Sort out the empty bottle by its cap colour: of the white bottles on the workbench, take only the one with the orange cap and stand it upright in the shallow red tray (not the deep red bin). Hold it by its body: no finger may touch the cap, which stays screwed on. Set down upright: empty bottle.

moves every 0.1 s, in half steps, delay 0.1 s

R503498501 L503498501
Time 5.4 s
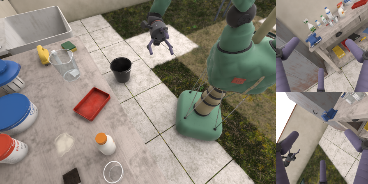C556 R530595373511507401409540493102e565514431 L665593288405507469470513594102e743514347

R498498494503500503500
R491496482512498508500 L503498501
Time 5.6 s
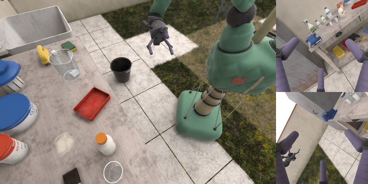C556 R530595373511507401409540493102e565514431 L665593288405507469470513594102e743514347

R481496467520498514500
R472496451529496519500
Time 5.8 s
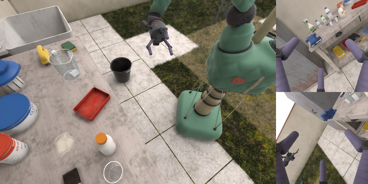C556 R529595371511512401408538494102e567512430 L665593288405507469470513594102e743514347

R464494441535496523500
R457494433540496525500
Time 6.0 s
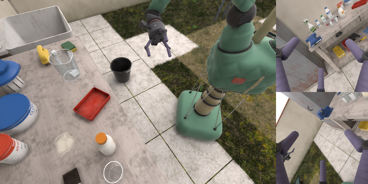C556 R526595366512521403406533496102e569510427 L665593288405507468470513594102e743514347

R453492428540496527500
R452492424541496529500
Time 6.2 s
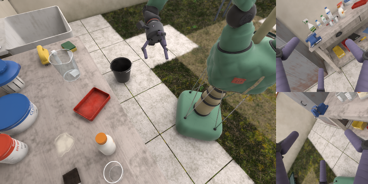C556 R523594361511532406404527498102e571507425 L665593288405507468470513594102e743514347

R451492422541496529500
R448492419541496529500
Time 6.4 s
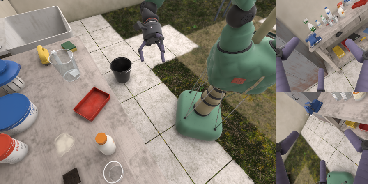C556 R519594354510544411402520499102e573505423 L664593288405507469470513594102e743514347

R444490415541498529500
R439488408541500529500
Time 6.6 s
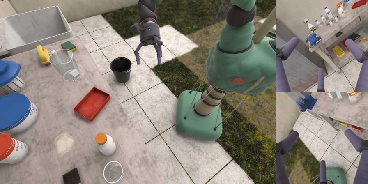C556 R514594348507554416401512499102e573505421 L664593288405507469470513594102e743514347

R436488400540500527500
R432488395540502527500
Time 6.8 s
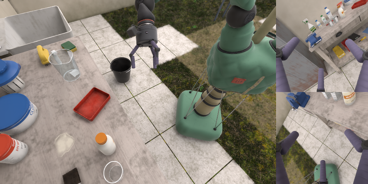C556 R509593340503564423400505500102e572504417 L664593288405507469470513594102e743514347

R427488389540504525500
R425488383537506524500
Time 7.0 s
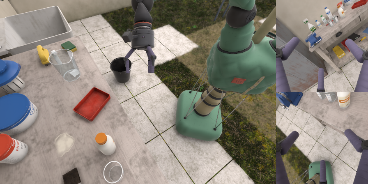C556 R503593332499572431400499500102e570506413 L664593288405507468470513594102e743514347

R424492379536510522500
R424496379533512519500
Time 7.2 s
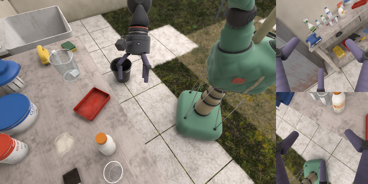C556 R497592323493578438400493501102e567509406 L664593288405507468470513594102e743514347

R422502380531516518500
R422506380526520518500
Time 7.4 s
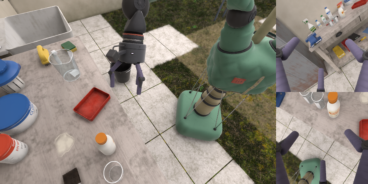C556 R491592313488583446401488504102e563514398 L664593288405507468470513594102e743514347

R425514383523522515500
R427520389518524514500
